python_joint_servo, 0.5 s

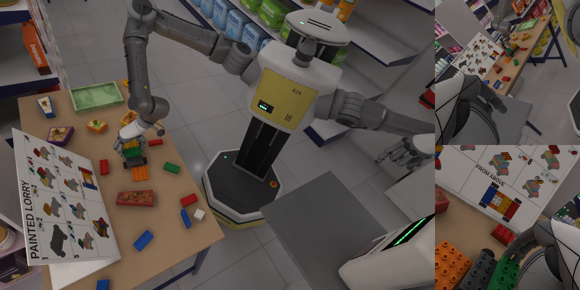R joints 91 86 -110 117 -128 62 -77, 532 -421 56, 0 0 -100, 79 -61 0, 57, tips 13 14 134, 26 88 135, 7 88 135, -11 47 60. L joints -35 86 89 131 145 -94 -16, 270 397 378, 0 1 -100, -42 91 1, 55, tips 11 -2 134, 16 -100 136, 7 -47 80, -11 -44 71. Torso joints 615. Base. Camera 923 55 867, -60 -20 -77, -49 86 16
right.servo_j([1.594, 1.508, -1.923, 2.050, -2.239, 1.085, -1.341])
right.gripper.move(0.057)
right.move_thumb(0.013, 0.014, 0.134)
right.move_index(0.026, 0.088, 0.135)
right.move_middle(0.007, 0.088, 0.135)
right.move_ring(-0.011, 0.047, 0.060)
left.servo_j([-0.609, 1.506, 1.545, 2.282, 2.534, -1.636, -0.277])
left.gripper.move(0.055)
left.move_thumb(0.011, -0.002, 0.134)
left.move_index(0.016, -0.100, 0.136)
left.move_middle(0.007, -0.047, 0.080)
left.move_ring(-0.011, -0.044, 0.071)
torso.move(0.615)
base.move(0.000, 0.000, 0.000)

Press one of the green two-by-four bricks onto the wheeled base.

right.servo_j([1.560, 1.482, -1.923, 2.036, -2.270, 1.072, -1.309])
right.gripper.move(0.043)
right.move_thumb(0.016, 0.051, 0.125)
right.move_index(0.024, 0.069, 0.133)
right.move_middle(0.007, 0.069, 0.131)
right.move_ring(-0.011, 0.046, 0.060)
left.servo_j([-0.609, 1.510, 1.542, 2.281, 2.532, -1.632, -0.277])
left.move_thumb(0.010, -0.003, 0.134)
left.move_ring(-0.011, -0.044, 0.070)
